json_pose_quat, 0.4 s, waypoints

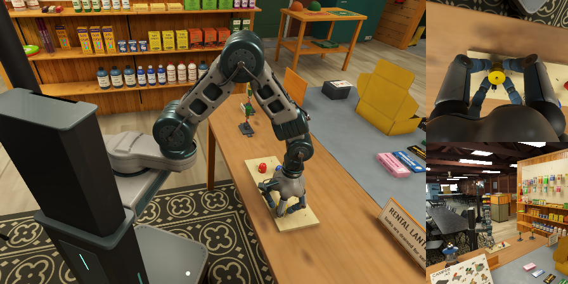R 146 -499 823, 0 0 -100, 100 -5 0, 37, tips 0 -28 157, 29 0 157, 0 29 157, -27 0 157. Base. Camera -453 -452 1505, 76 25 -60, 33 -94 2
{"arm": {"position": [0.146, -0.499, 0.823], "rotation": [0.000, 0.726, 0.688, 0.000], "gripper": 0.037, "thumb": [0.000, -0.028, 0.157], "index": [0.029, 0.000, 0.157], "middle": [0.000, 0.029, 0.157], "ring": [-0.027, 0.000, 0.157]}, "base": [0.000, 0.000, 0.000]}

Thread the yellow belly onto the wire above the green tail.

{"arm": {"gripper": 0.017, "thumb": [0.000, -0.022, 0.155], "index": [0.020, 0.000, 0.155], "middle": [0.000, 0.020, 0.155], "ring": [-0.018, 0.000, 0.155]}}
